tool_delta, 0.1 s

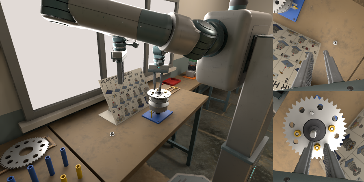R 145 396 961, 1 100 0, -98 1 21, 27. L -84 283 792, 0 100 0, -11 0 -99, 27. Base. Camera 579, 0 40 92, 100 -1 0

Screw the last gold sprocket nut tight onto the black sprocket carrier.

R499496498500500500508 L500500500
